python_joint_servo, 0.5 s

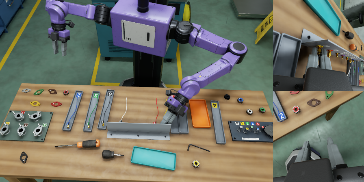R joints 130 86 81 128 -43 -119 83, 418 -329 154, 37 0 -93, 0 -100 0, 38. L joints 77 83 99 119 -104 -41 91, 579 293 39, 77 -31 -56, 21 -71 67, 8. Torso joints 566. Base. Camera 1128 356 950, -59 -22 -78, -34 94 0
right.servo_j([2.265, 1.497, 1.420, 2.236, -0.749, -2.077, 1.449])
right.gripper.move(0.038)
left.servo_j([1.352, 1.447, 1.728, 2.082, -1.807, -0.708, 1.587])
left.gripper.move(0.008)
torso.move(0.566)
base.move(0.000, 0.000, 0.000)

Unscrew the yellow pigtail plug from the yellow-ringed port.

right.servo_j([2.265, 1.496, 1.419, 2.237, -0.751, -2.076, 1.450])
left.servo_j([1.315, 1.507, 1.691, 2.073, -1.791, -0.415, 1.529])
left.gripper.move(0.023)
base.move(0.000, 0.000, -0.001)
